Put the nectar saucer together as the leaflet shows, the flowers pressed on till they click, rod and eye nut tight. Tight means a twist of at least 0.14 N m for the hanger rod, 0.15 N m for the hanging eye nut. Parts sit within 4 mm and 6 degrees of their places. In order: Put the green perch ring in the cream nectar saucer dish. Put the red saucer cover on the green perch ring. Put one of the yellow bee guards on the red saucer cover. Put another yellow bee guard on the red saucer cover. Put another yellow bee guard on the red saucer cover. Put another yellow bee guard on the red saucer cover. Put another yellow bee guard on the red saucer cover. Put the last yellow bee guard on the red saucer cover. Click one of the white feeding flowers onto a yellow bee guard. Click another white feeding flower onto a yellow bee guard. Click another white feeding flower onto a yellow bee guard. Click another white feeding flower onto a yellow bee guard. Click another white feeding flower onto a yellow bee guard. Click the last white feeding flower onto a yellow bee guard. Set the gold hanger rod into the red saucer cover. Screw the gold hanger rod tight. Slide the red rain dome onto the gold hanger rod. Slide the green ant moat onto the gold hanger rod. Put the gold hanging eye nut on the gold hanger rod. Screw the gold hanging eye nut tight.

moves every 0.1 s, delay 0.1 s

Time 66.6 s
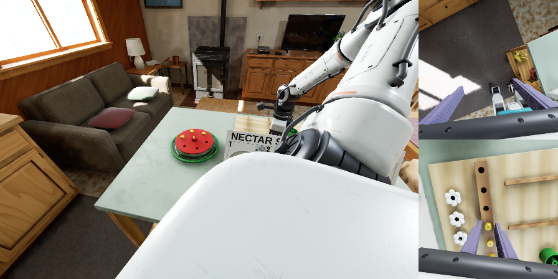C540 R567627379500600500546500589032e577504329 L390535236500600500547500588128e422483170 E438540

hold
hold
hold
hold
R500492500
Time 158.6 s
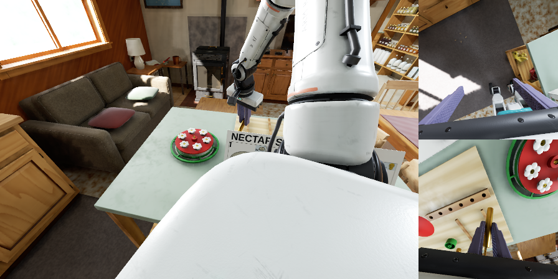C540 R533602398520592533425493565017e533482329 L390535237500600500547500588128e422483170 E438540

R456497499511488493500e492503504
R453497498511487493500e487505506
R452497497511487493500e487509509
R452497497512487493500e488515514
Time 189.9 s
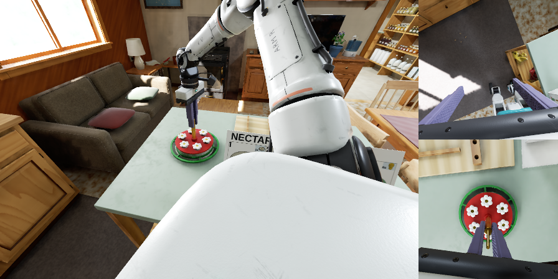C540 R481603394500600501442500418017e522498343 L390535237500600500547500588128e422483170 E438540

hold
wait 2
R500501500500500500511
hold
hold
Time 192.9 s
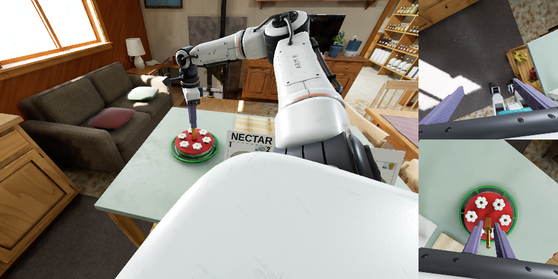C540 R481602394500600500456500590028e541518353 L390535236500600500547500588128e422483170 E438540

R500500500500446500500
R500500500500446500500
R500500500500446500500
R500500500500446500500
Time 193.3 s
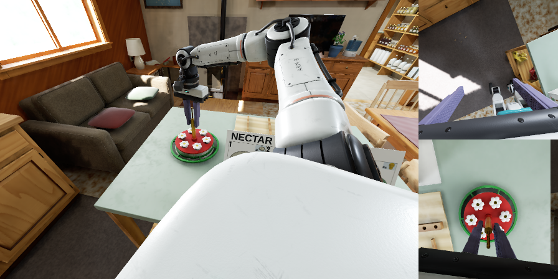C540 R481603394500600500404500528028e542520353 L390535237500600500547500588128e422483170 E438540

R500500500500446500500e502507502
R500500500500458500500
R500500500500480500500
hold
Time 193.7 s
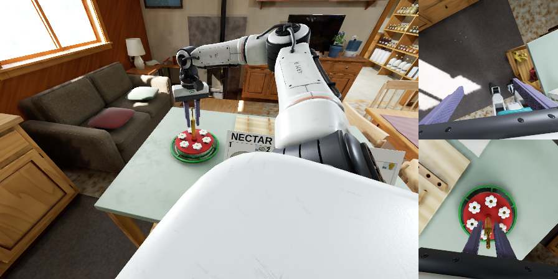C540 R481603394499600500408500462028e543522353 L390535237500600500547500588128e422483170 E438540

hold
R500500500500501500472
hold
R500500500500500500500
hold
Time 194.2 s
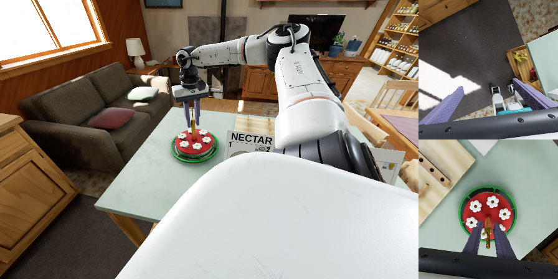C540 R481603394500600500408500461028e543522353 L390535237500600500547500588128e422483170 E438540

hold
hold
R500500500500511500500
R500500500500531500500
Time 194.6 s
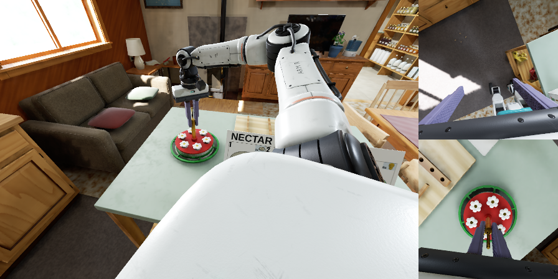C540 R481603394500600500407500463017e543522353 L390535236500600500547500588128e422483170 E438540

R500500500500544500500
R500500500500548500500
R500500500500548500500
R500500500500548500500e498498500
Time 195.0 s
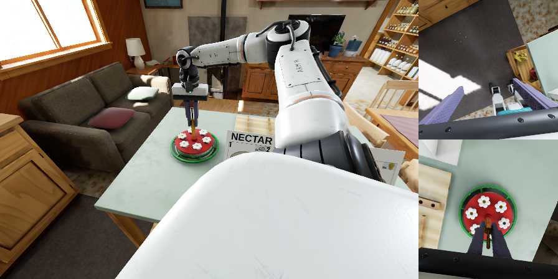C540 R481603394500600500404500527017e542520353 L390535236500600500547500588128e422483170 E438540

R500500500500549500500
R500500500500549500500
R500501500500549500500
R500501500500548500500
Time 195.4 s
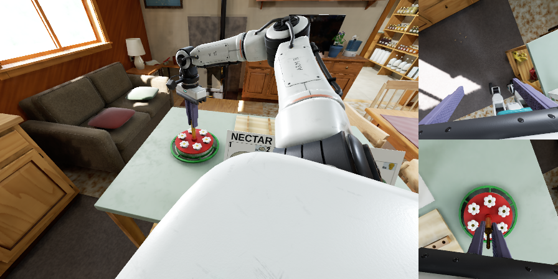C540 R481603394500600500447500585017e541518353 L390535237500600500547500588128e422483170 E438540

R500501500500548500500
R500501500500549500500e498497499
R500501500500538500500
R500501500500518500500
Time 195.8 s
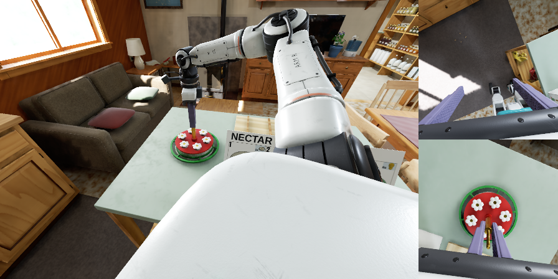C540 R481603394500600500516500599017e540516352 L390535236500600500547500588128e422483170 E438540

hold
hold
R500501500500513500500
R500501500500526500500
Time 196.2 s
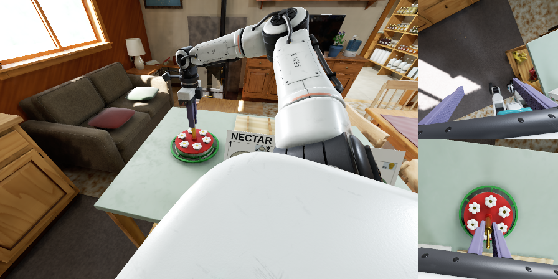C540 R481603394500600500527500596017e540515352 L390535237500600500547500588128e422483170 E438540

R500501500500530500500
R500500500500531500500
R500500500500531500500
R500500499500531500500
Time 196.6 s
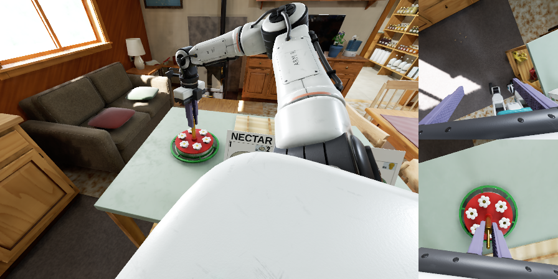C540 R481603394500600500568500574017e538513351 L390535237500600500547500588128e422483170 E438540

R500500499500531500500
R500500499500531500500e498497499
R500500499500532500500
R500500500500496500500
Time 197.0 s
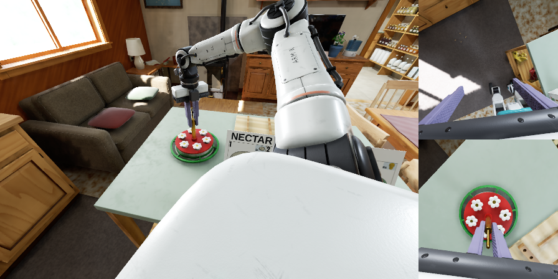C540 R481603394500600500594500535018e537511351 L390535236500600500547500588128e422483170 E438540

hold
hold
hold
hold
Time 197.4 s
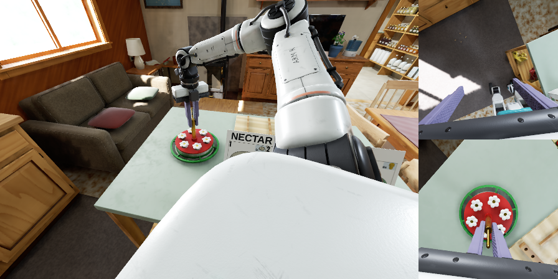C540 R481603394500600500590500544017e538512351 L390535237500600500547500588128e422483170 E438540

R500500500500511500500
R500500500500522500500
R500500500500527500500
R500500500500528500500
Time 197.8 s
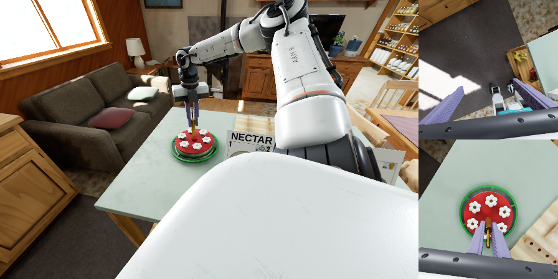C540 R481603394500600500598500519018e537511350 L390535237500600500547500588128e422483170 E438540

R500500501500528500500
R500500501500528500500
R500500500500528500500
R500500500500526500500
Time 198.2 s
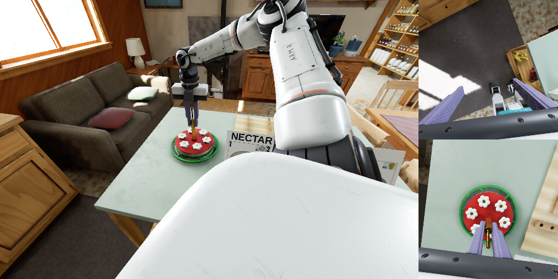C540 R481603394500600500598500478018e535508349 L390535237500600500547500588128e422483170 E438540

R500500500500516499500
R500500500500506500510
R500500500500502500500
hold
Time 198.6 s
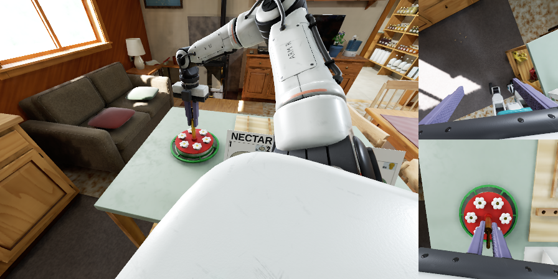C540 R481603394500600500593500464017e534507349 L390535237500600500547500588128e422483170 E438540

hold
hold
hold
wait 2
R500492500
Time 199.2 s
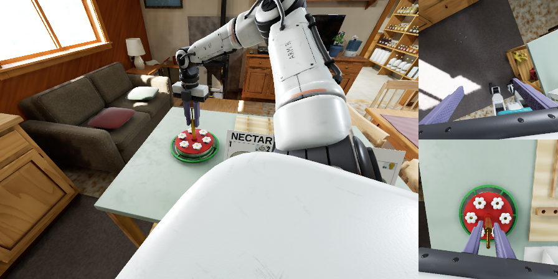C540 R481603394500600500593500464028e534507349 L390535237500600500547500588128e422483170 E438540

R500482500
R500467500
R501457500
R502456499
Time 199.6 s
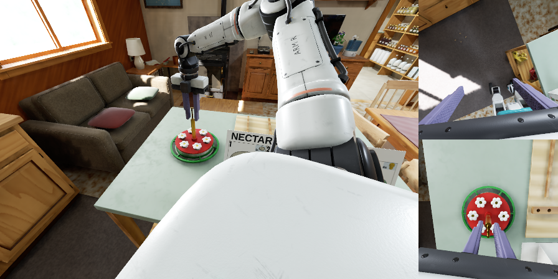C540 R481589394500600500593500464028e536503346 L390535236500600500547500588128e422483170 E438540

R505463499500500500516
R519481498
R534500496500499499500
R545511494499498499500
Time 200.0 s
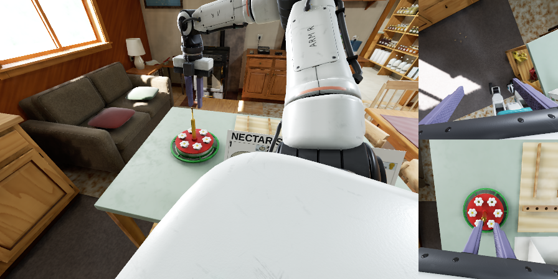C540 R489580393500600500593500465044e545500343 L390535237500600500547500588128e422483170 E438540

R550513493
R551514492500498500500
R550514492
R551514492499498499500
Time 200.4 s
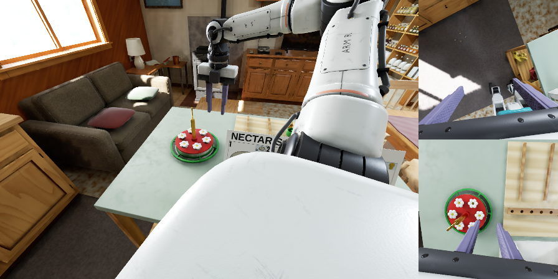C540 R511586389499600500594501467044e564503338 L390535237500600500547500588128e422483170 E438540

R552513493
R552513493500499499500
R552513493500498499500
R551513493
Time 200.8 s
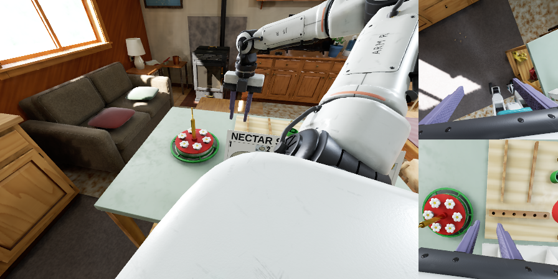C540 R533592386499600500595501470044e576502328 L390535237500600500547500588128e422483170 E438540

R551513493500499499500
R551513493500498499500
R551513493
R551513493500499499500
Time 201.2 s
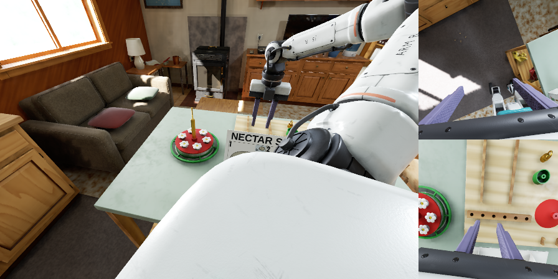C540 R556598383499600500596501472044e584501319 L390535237500600500547500588128e422483170 E438540

R551513493500498499500
R551513493
R551512493500499499500e515509486
R550513493500498499500
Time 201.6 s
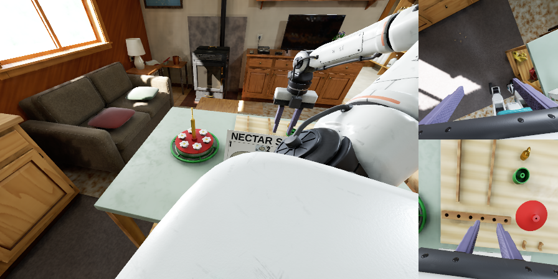C540 R578604380500600500597500474044e590504313 L390535237500600500547500588128e422483170 E438540

R551513493
R551513493500499500500
R550513493500498500500
R549513493
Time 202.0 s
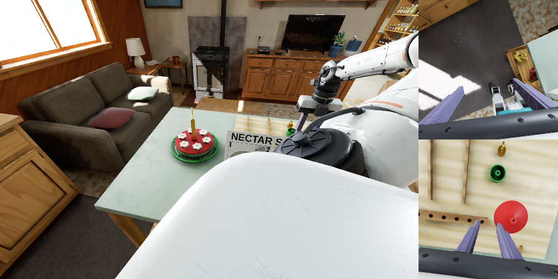C540 R601610376499600500597501477044e595510309 L390535237500600500547500588128e422483170 E438540

R546512493500499499500
R533511495
R520509498e505512499
R509505500
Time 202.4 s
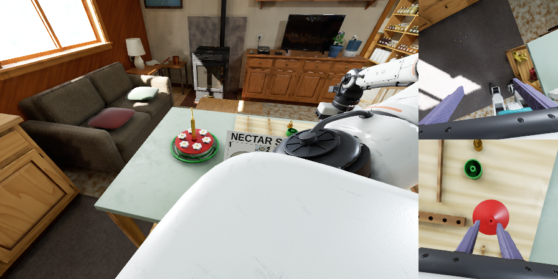C540 R616615374499600500598501478044e598517308 L390535237500600500547500588128e422483170 E438540

R502502500
hold
hold
R500505500
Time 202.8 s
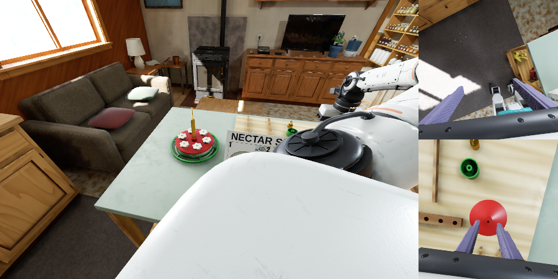C540 R616616374500600500598500478044e599517308 L390535236500600500547500588128e422483170 E438540

R500512500
R500518501500499499500
R500521501
R499519500
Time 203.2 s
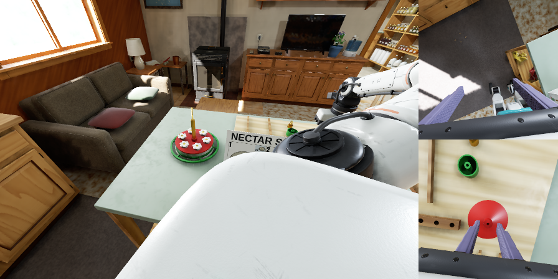C540 R616623374501600500598499479044e599520310 L390535237500600500547500588128e422483170 E438540

R500513500
R500507500
hold
hold
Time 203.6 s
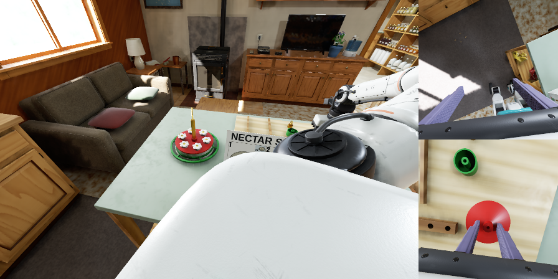C540 R616627374501600500598499479044e599522311 L390535237500600500547500588128e422483170 E438540

R500499500501500500460
R500499500501500500460
R500500500500500500460
R500500500500500500462
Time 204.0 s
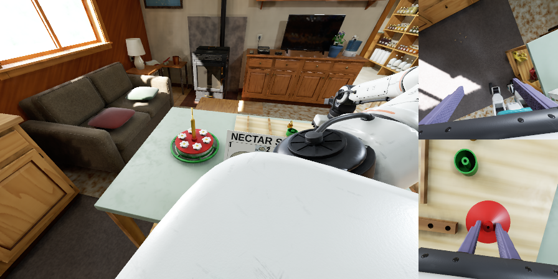C540 R616626374501600501598499479025e599522310 L390535237500600500547500588128e422483170 E438540

hold
hold
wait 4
R500493500
R500483500
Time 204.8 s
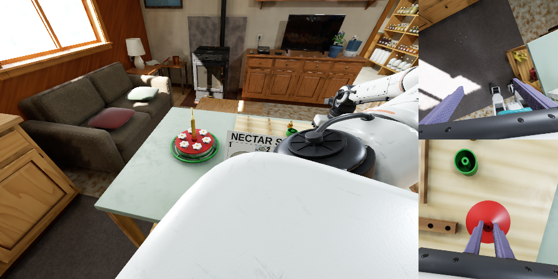C540 R616626374501600501598499479025e599521310 L390535237500600500547500588128e422483170 E438540

R498468500
R494457501
R480460503e494478493
R464468505e492479496
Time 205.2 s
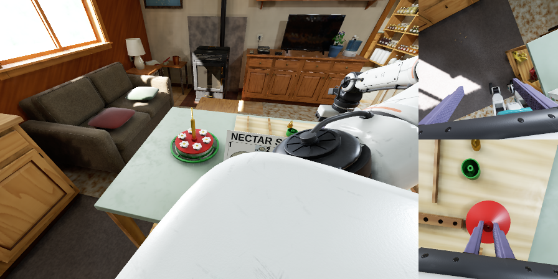C540 R614611374501600501598499478025e597512307 L390535237500600500547500588128e422484170 E438540

R455476506e490481501
R452481506499500501500e489483504
R451483507e489486506
R450484507
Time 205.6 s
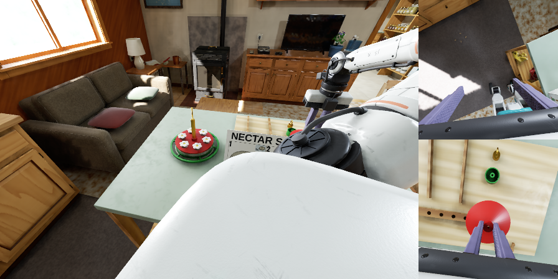C540 R594601377501600500598499479025e592504308 L390535236500600500547500588128e422483170 E438540

R450484507
R450483507
R450483507
R451483507
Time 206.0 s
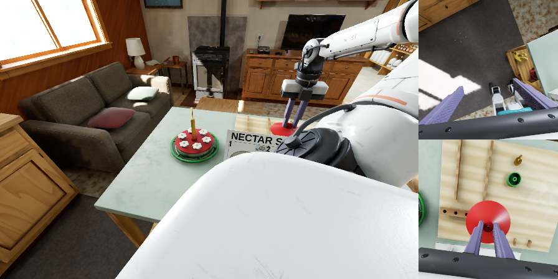C540 R572593380501600500598499479025e586498312 L390535237500600500547500588128e422483170 E438540

R451483507
R450483507e487497515
R450484507
R451484507
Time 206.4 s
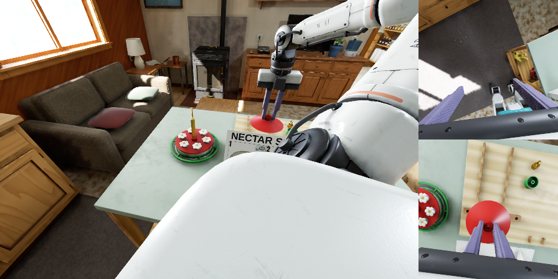C540 R550586384501600500598499479025e579496319 L390535237500600500547500588128e422483170 E438540

R451483507
R451483507
R450484507
R450485508
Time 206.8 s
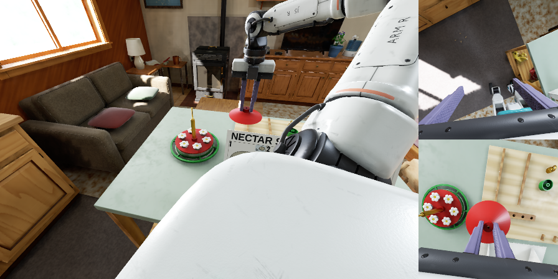C540 R529578387501600500598499478025e569495328 L390535237500600500547500588128e422483170 E438540

R449488508
R449491507
R448495507
R448497508
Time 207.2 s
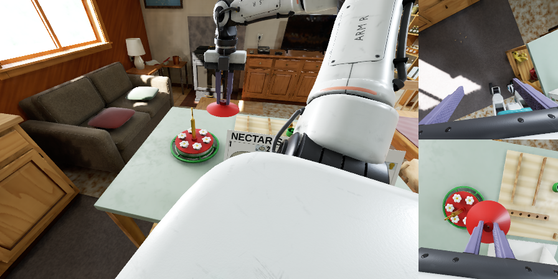C540 R506573390501600500598499478025e554495337 L390535237500600500547500588128e422483170 E438540

R449499508
R452499507
R463500506
R476500504
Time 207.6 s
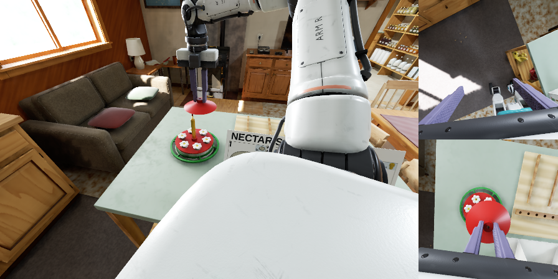C540 R485573393501600499598499478025e536495341 L390535237500600500547500588128e422483170 E438540

R489499502
hold
hold
hold
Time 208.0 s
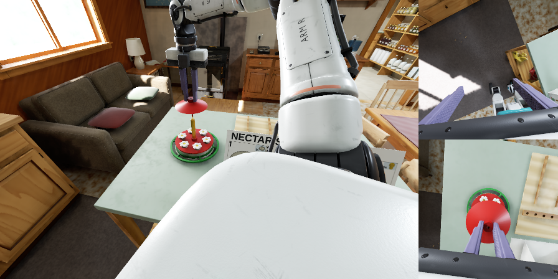C540 R481573394500600500598500478025e534495342 L390535237500600500547500588128e422483170 E438540

R500506501
R501512501
R501513500501500499500
R500510500
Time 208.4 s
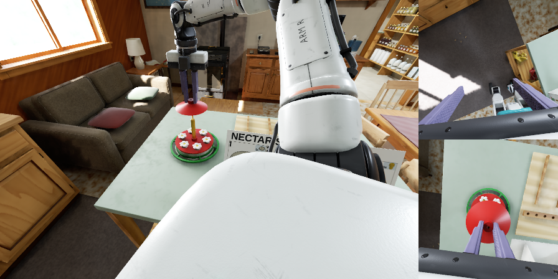C540 R481577394501600500598499478025e534496342 L390535237500600500547500588128e422483170 E438540

R500508500
R500509500
R500514500
R501519500
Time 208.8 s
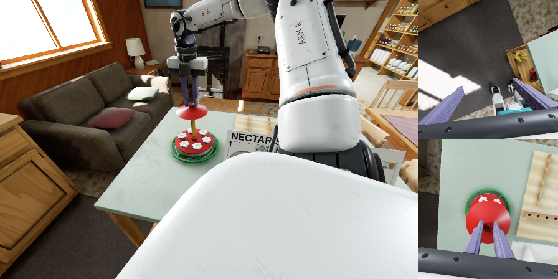C540 R481581394501600501598499479025e533497343 L390535237500600500547500588128e422483170 E438540

R500524500
R500525500
R500520500
R500512500
